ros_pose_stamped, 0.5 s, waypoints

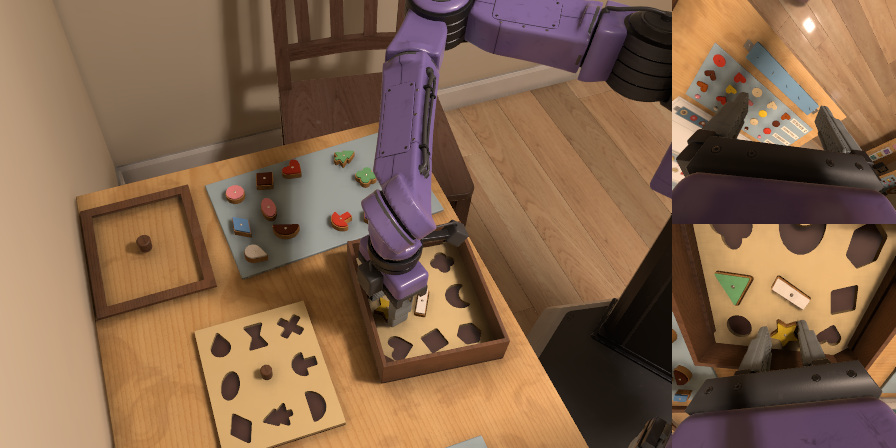R 461 -386 827, 0 0 -100, 39 92 0, 39. L 581 5 1028, 0 0 -100, 0 100 0, 94. Base. Camera 921 -141 1694, -49 -36 -80, -59 80 0
right_pose: {position: {x: 0.4607, y: -0.3863, z: 0.8272}, orientation: {x: -0.198, y: -0.980, z: 0.000, w: 0.001}}
right_gripper: {position: 0.0389}
left_pose: {position: {x: 0.5809, y: 0.0045, z: 1.0278}, orientation: {x: 0.000, y: 1.000, z: 0.000, w: 0.000}}
left_gripper: {position: 0.0940}
base: {forward: 0.0000, left: 0.0000, turn_left: 0.000}

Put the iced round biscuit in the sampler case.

right_pose: {position: {x: 0.4608, y: -0.3880, z: 0.8680}, orientation: {x: -0.198, y: -0.980, z: 0.000, w: 0.001}}
base: {forward: 0.0002, left: 0.0000, turn_left: 0.000}
